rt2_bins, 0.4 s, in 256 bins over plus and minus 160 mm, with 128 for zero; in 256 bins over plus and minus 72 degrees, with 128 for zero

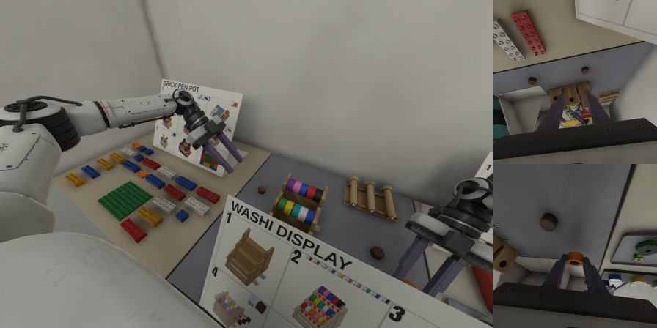R 434 -226 49, -66 20 -73, -24 -97 -4, 41. L 501 302 155, 5 -70 -72, 100 -2 9, 50. Base. Camera 144 44 515, 67 39 -63, 51 -86 0

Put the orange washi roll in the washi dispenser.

0 123 178 181 156 95 151 181 128 128 128 128 128 128 156 128 128 128
